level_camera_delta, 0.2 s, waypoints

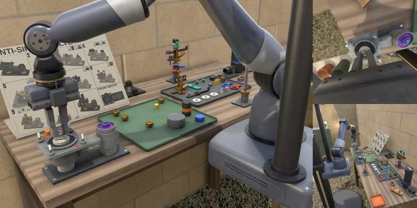R -251 326 663, -1 100 0, 79 0 61, 17. Base. Camera 443, -2 37 93, 100 4 0

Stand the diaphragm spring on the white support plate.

R500500500500500500515 B500500500
